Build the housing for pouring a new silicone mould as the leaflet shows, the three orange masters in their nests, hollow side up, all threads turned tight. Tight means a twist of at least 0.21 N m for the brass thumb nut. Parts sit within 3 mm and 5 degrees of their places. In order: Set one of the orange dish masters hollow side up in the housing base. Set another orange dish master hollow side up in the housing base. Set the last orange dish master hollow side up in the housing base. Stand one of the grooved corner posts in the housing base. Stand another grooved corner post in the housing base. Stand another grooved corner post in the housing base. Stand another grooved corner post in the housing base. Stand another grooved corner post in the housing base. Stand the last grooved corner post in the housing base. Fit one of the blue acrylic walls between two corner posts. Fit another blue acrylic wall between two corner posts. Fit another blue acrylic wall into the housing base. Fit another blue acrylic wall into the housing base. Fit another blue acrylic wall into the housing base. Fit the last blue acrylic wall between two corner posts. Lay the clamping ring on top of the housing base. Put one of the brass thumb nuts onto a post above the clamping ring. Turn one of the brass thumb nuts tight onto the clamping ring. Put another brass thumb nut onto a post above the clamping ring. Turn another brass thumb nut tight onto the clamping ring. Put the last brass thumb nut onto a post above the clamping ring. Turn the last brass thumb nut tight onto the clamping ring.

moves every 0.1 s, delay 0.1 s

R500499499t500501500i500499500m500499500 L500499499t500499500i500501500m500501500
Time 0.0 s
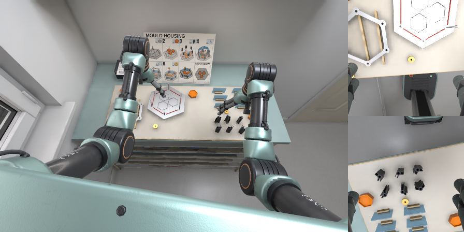C559 R567655346500600500401500516126t500425646i512574647m488574647e557617270 L468646367500600500599500484126t500575645i512426647m488426647e454613292

R507502497500502500500t500509500i500491500m500491500 L498502490503500500500t500491500i500509500m500509500
R519507494500504500500t500512500i500488500m500488500 L495506477508500499500t500488500i500512500m500512500
R533513489500507500500t500511500i500489500m500489500 L491511460508500499500t500489500i500511500m500511500
R543516485501509500500t500508499i500490499m500490499 L488513449506500499500t500491500i500511500m500511500
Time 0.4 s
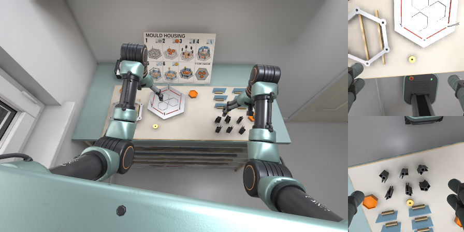C559 R575658344500600500402500521109t500436646i512562647m488562647e563618267 L466648358501600508599500484110t500564646i512437647m488437647e454620280

R551520483500511500500t500507500i500489500m500489500 L487517442t500493500i500511500m500511500
R554521484500511500500t500506500i500489500m500489500 L486518441500500500500t500494500i500511500m500511500
R554522485500511500500t500506500i500488500m500488500 L486519442497500501500t500494500i500511500m500511500
R552522485501511500500t500507500i500489500m500489500 L485519443495500501500t500494500i500511500m500511500
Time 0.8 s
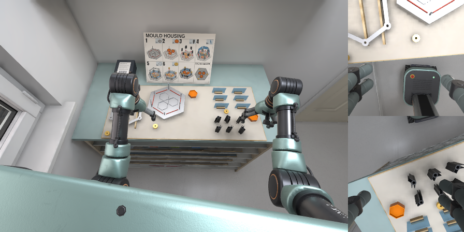C559 R597668338500600499407500536089t500444646i512550647m488550647e580618262 L460656335501600510599500484090t500556646i512449647m488449647e450628256

R548520486501511500500t500507500i500489500m500489500 L485518443494500501500t500493500i500511500m500511500
R543517487500510500500t500508500i500495500m500495500 L485518443493500501500t500492500i500512500m500512500
R535513489500508499500t500509500i500495500m500495500 L485518442494500501500t500491500i500512500m500512500
R525509492501505499500t500509500 L485518442t500491500i500512500m500512500
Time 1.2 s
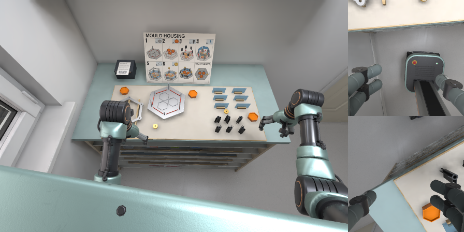C559 R615676333500600500413500550072t500452646i512541647m488541647e591615258 L453664311500600501599500484068t500548646i512463647m488463647e445628234

R514505494501503499500t500499500 L485519441t500491500i500510500m500510500
R505501496t500507499i500491499m500491499 L485519442t500491500i500506500m500506500
R500499499500500500500t500501500i500499500m500499500 L484518441t500489500i500504500m500504500
Rt500511499i500493499m500493499 L484518441t500488500
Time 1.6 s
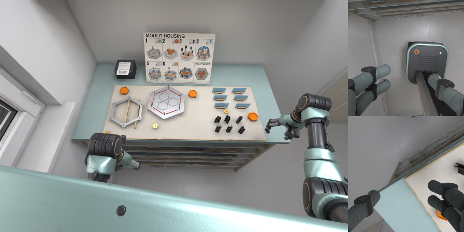C559 R620677332500600500414500552060t500458645i512535646m488535646e593614257 L447672286499600500599501484048t500537646i512472647m488472647e438619207

Rt500502500i500504500m500504500 L486517446t500494499i500506499m500506499
L488515452t500496500i500501500m500501500
L490512460t500498500
Rt500498500 L492509471t500498500i500498500m500498500
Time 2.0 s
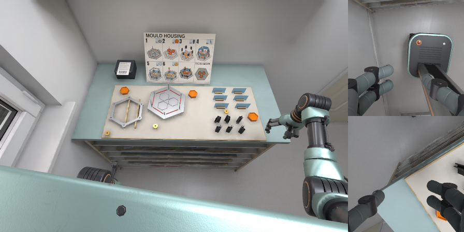C559 R620677333500600500414500552060t500461645i512538646m488538646e593614258 L442678266500600500599500484038t500530646i512474647m488474647e431605189

L495505483
L498502493
hold
hold
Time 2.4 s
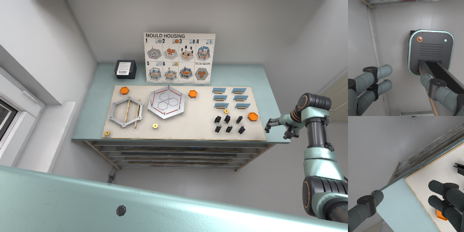C559 R620677333500600500414500552062t500460645i512539646m488539646e593614258 L441680262500600500599500484038t500528646i512473647m488473647e429601186

hold
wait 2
R498498498 L499499498
hold
hold
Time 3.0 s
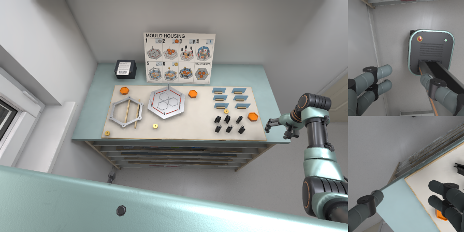C559 R619677332500600500414500552062t500460645i512539646m488539646e593615257 L441680262500600500599500484038t500528646i512473647m488473647e429601186

R499499499
R493499500 L499500499
R487498500
R489498500
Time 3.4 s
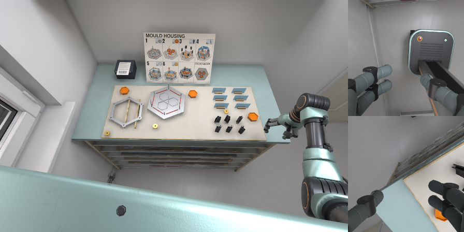C559 R617677333500600500414500552062t500460645i512539646m488539646e592615257 L441680262500600500599501484038t500528646i512473647m488473647e428601186

hold
hold
hold
B500500501
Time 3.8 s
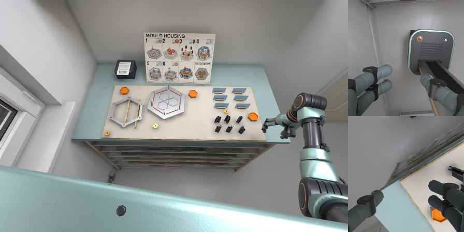C559 R616677333500600500414500552062t500460645i512539646m488539646e591616257 L441680262500600500599500484038t500528646i512473647m488473647e429601186

B502502507
B506506520
B511510535
B515513548
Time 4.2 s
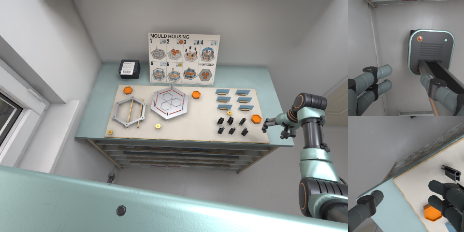C559 R615677333499600501414499552062t500460645i512539646m488539646e590616258 L441680262499600501599501484038t500528646i512473647m488473647e427601187

B518517559
R498500502 B519519567
B521521574
B522522576
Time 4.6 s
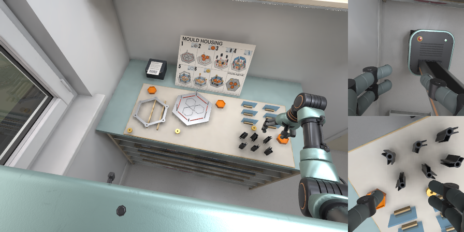C559 R616677332500600500414500552062t500460645i512539646m488539646e591616256 L441680261500600500599501484038t500528646i512473647m488473647e428601185

B521522574
B519519568
B518518564
B515515552
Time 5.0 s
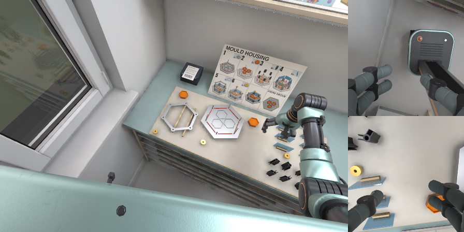C559 R616677332500600500414500552062t500460645i512539646m488539646e592616256 L441680261500600500599500484038t500528646i512473647m488473647e429601185

R501499497500500500500 B512512541
R500499498 B508507526
L501499498500500500500 B503502512
hold
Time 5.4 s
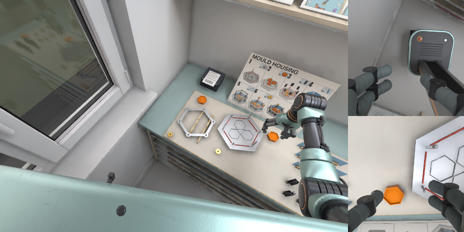C559 R616677332500600499414501552062t500460645i512539646m488539646e592616256 L442680261500600500599500484038t500528646i512473647m488473647e429601185

hold
hold
hold
hold
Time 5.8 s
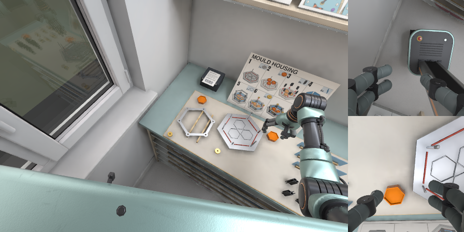C559 R616677333500600500414500552062t500460645i512539646m488539646e591616258 L441680262500600500599500484038t500528646i512473647m488473647e428601187

hold
hold
hold
hold
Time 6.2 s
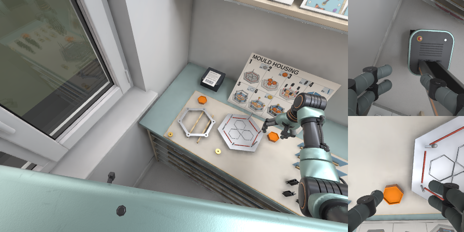C559 R616677333500600500414500552062t500460645i512539646m488539646e591616257 L441680262500600500599500484038t500528646i512473647m488473647e429601186

L500500499
R499498499e501503500 L499503499e500503500
Re502507499 L499507499e500508500
Re503511499 L499511499e500512500
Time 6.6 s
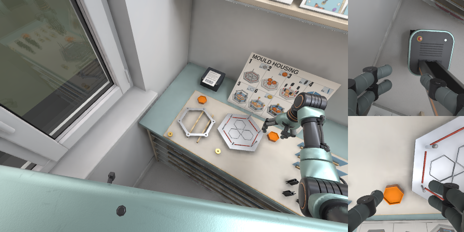C559 R616676333500600500414500552062t500460645i512539646m488539646e592616257 L441680262500600500599500484038t500528646i512473647m488473647e428601186

Re504513499 L499514499e500515500
R500498499e504516500 L500517499e500518500
Re505517500 L500518499e500520500
Re505517501 L499519499e500520500
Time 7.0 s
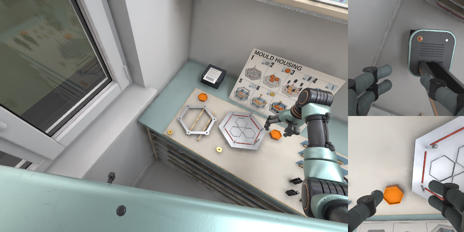C559 R616669333500600500414500552062t500460645i512539646m488539646e593614257 L441680262500600500599500484038t500528646i512473647m488473647e428600186

Re505517501 L499519499e499520500
Re504515501 L499517499e500518500
Re504514501 L499516499e500517500
R500499499e503511501 L499513499e500514500
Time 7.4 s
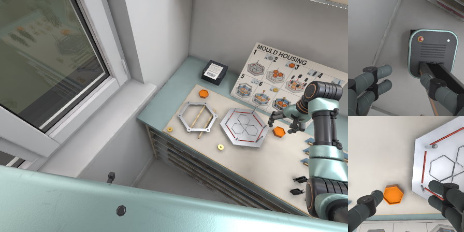C559 R616660333500600500414500552062t500460645i512539646m488539646e595614257 L441680262500600500599500484038t500528646i512473647m488473647e428601186

Re502508501 L500510499e500511500
L500505499e500506500
hold
hold
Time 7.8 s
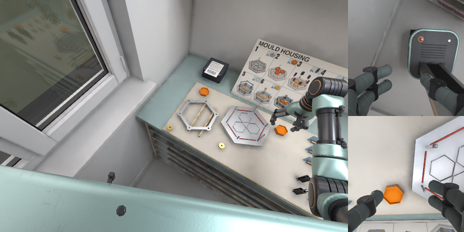C559 R616657333500600500414500552062t500460645i512539646m488539646e596613257 L441679262500600500599500484038t500528646i512473647m488473647e428601186

hold
hold
R505507503500504500500
R513515506500509500500 L499500500
R520523511500514500500
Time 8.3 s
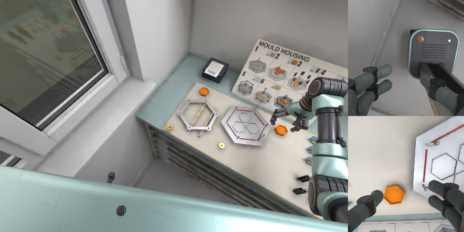C559 R619660334500600500418500557062t500460645i512539646m488539646e596612259 L441680262500600500599500484038t500528646i512473647m488473647e429601186

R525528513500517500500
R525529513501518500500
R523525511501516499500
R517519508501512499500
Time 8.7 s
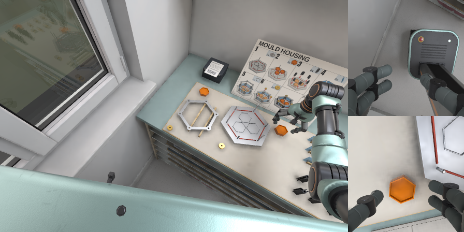C559 R629672339499600500434500575062t500460645i512539646m488539646e596607267 L441680262500600500599500484038t500528646i512473647m488473647e428601186

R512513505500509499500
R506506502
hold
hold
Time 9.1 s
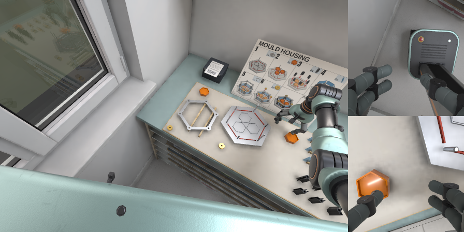C559 R632676341500600500440500580062t500460645i512539646m488539646e596604271 L441680262500600500599500484038t500528646i512473647m488473647e428601186

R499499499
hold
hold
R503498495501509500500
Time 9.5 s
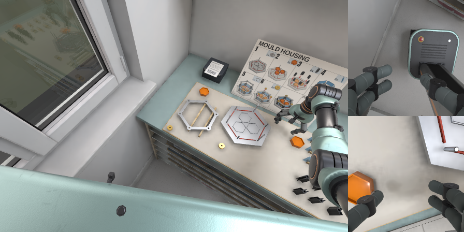C559 R632676341500600500440500580062t500460645i512539646m488539646e596604271 L441680262500600500599500484038t500528646i512473647m488473647e428601186

R508496489501519500500
R513493483500529500500
R514492480500535500500
R516492478500540500500
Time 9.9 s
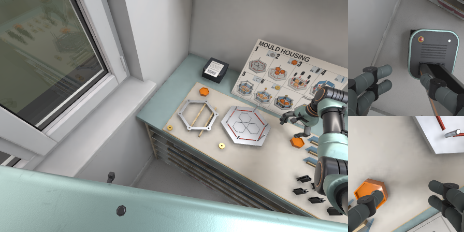C559 R637674335500600500474500597062t500460645i512539646m488539646e600605265 L441680262500600500599500484038t500528646i512473647m488473647e428601186

R516492477500541500500
R515492480500537500500
R513493482500533500500
R509494486500526500500
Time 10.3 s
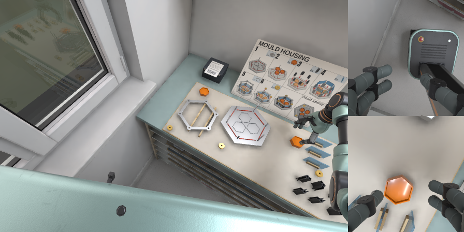C559 R644671327500600500528500596062t500460645i512539646m488539646e606606257 L441680262500600500599500484038t500528646i512473647m488473647e428601186

R506496490501517500500
R503497495501509500500
hold
R499499499
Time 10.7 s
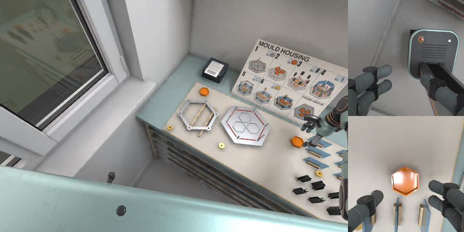C559 R645671325500600501544499590062t500460645i512539646m488539646e608605254 L441680262500600500599500484038t500528646i512473647m488473647e428601186

hold
R499500499
R498507499
R498515499499500500500
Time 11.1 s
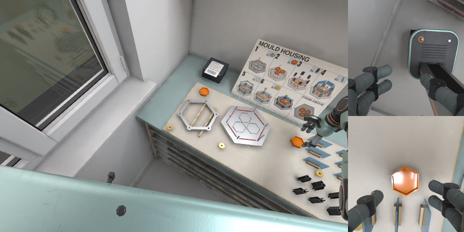C559 R645672324500600501544499590062t500460645i512539646m488539646e607606254 L441680262500600500599500484038t500528646i512473647m488473647e428601186

R498521499
R498521500
R499519499
R500514499500500500500
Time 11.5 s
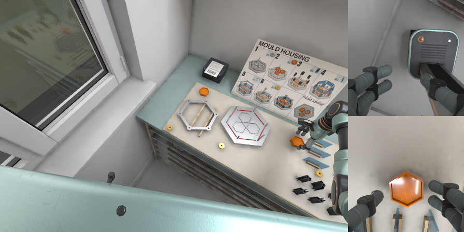C559 R645681324500600500544500590062t500460645i512539646m488539646e605606257 L441680262500600500599500484038t500528646i512473647m488473647e428601186

R499507499
hold
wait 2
Rt500505500i500495500m500495500
hold
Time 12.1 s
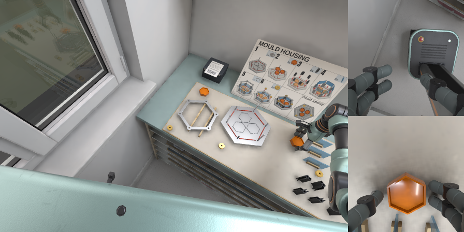C559 R645683324500600500544501590062t500460645i512539646m488539646e604606259 L441680262500600500599500484038t500528646i512473647m488473647e428601186

Rt500505500
Rt500505500i500495500m500495500
Rt500505500i500495500m500495500
Rt500505500i500495500m500495500
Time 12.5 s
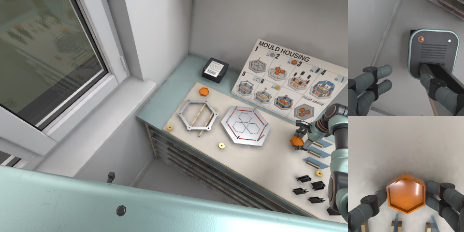C559 R645683324500600500544501590049t500466646i512532647m488532646e604606259 L441680262500600500599500484038t500528646i512473647m488473647e428601186

Rt500501500i500499500m500499500
Rt500506498i500496499m500496499
Rt500512497i500492498m500492498
Rt500517496i500488498m500488498
R499491500
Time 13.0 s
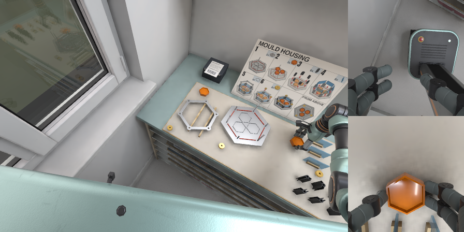C559 R645683324500600499544501590046t500468645i512532646m488532646e604606259 L441680262500600500599500484038t500528646i512473647m488473647e428601186

R499478500i500488498m500488498
R498464499i500487497m500487497
R497453500500501500500
R492452501500503500500
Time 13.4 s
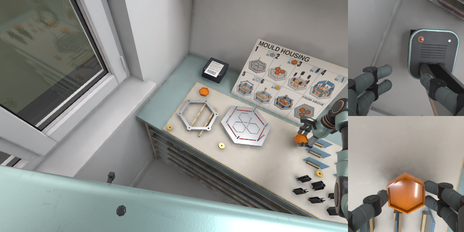C559 R645670324500600500544500590046t500468645i512532646m488532646e607606254 L441680262500600500599500484038t500528646i512473647m488473647e428601186

R483459504500506500500
R472470508500511500500
R462482513500516501500
R453491516500519501500
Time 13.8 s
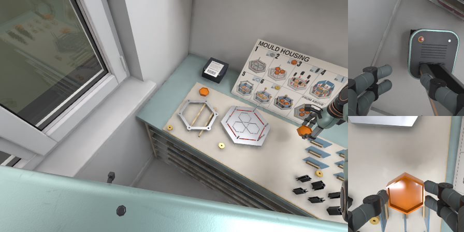C559 R637658327500600500554500584046t500468645i512531646m488531646e608606253 L441680262500600500599500484038t500528646i512473647m488473647e428601186

R449496517500521500500
R448499517500521500500 L499500499
R447499517500522500500
R448500517500521500500
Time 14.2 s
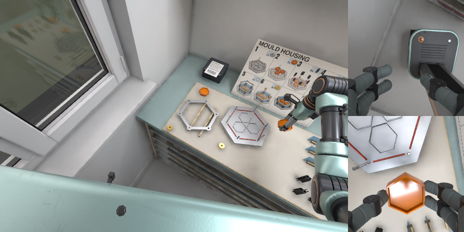C559 R613657335500600500579500561046t500468645i512531646m488531646e593613260 L441680262500600500599500484038t500528646i512473647m488473647e428601186

R451501515500520500500
R462506512500516501500
R474515507500511501500
R486526503500506500500
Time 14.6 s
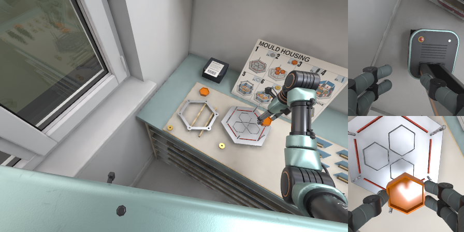C559 R597660341499600500591501540046t500468645i512531646m488531646e581616265 L441680262500600500599500484038t500528646i512473647m488473647e429601186

R496534500
R500535499
R500528499
R499517499
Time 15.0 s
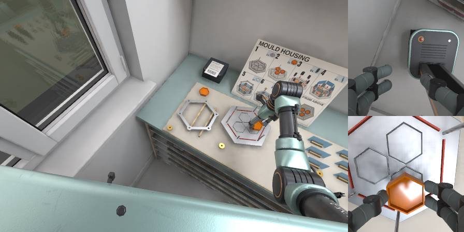C559 R596674341499600499592501539046t500468645i512531646m488531646e578618264 L441680262500600500599500484038t500528646i512473647m488473647e428601186

R499507499
hold
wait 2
R501500499
R501502500
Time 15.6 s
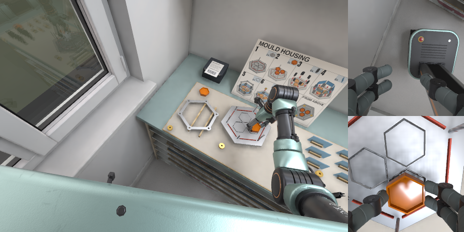C559 R595676341500600500592500539046t500468645i512531646m488531646e578618264 L441680262500600500599500484038t500528646i512473647m488473647e428601186

R501504500
R500504499
R500503499
R500503499
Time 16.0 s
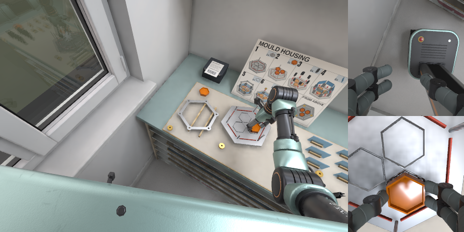C559 R596678341500600500592500539046t500468645i512531646m488531646e578618264 L441680262500600500599500484038t500528646i512473647m488473647e428601186

hold
R499501499
hold
R500499499
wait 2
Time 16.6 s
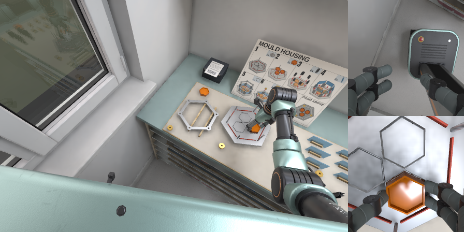C559 R596679342500600500592500539046t500468645i512531646m488531646e578618264 L441680262500600500599500484038t500528646i512473647m488473647e428601186

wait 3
Ri500489498m500489498
Rt500507499i500494499m500494499
Rt500499500i500501500m500501500
R499499499t500498500i500502500m500502500
Rt500497500i500503500m500503500
Rt500497500i500504500m500504500
Rt500494500i500505500m500505500
Rt500496500
Rt500497500
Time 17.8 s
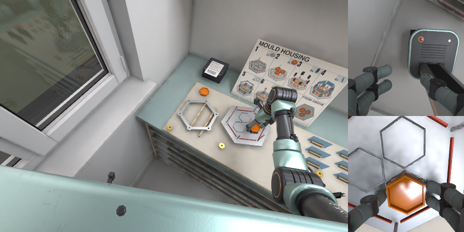C559 R596679341500600500592500539057t500462645i512536646m488536646e577618264 L441680262500600500599500484038t500528646i512473647m488473647e428601186

hold
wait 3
R500492499
R500482499
R500471499
